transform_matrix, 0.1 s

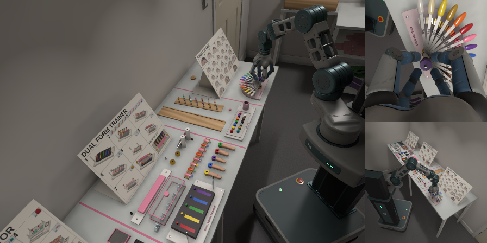R 27 -575 869, 0 0 -100, -31 -95 0, 37, tips 0 -28 157, 28 0 157, 0 28 157, -28 0 157. Base. Camera 851 454 1721, -20 -71 -68, -93 36 -10
matrix: 0.950 -0.313 -0.003 0.027 -0.313 -0.950 0.000 -0.575 -0.003 0.001 -1.000 0.869; gripper: 0.037; thumb: 0.000 -0.028 0.157; index: 0.028 0.000 0.157; middle: 0.000 0.028 0.157; ring: -0.028 0.000 0.157
base: 0.000 0.000 0.000

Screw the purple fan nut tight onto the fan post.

matrix: 0.987 0.161 -0.003 0.027 0.161 -0.987 -0.001 -0.575 -0.003 0.001 -1.000 0.869; index: 0.027 0.000 0.157; ring: -0.029 0.000 0.157
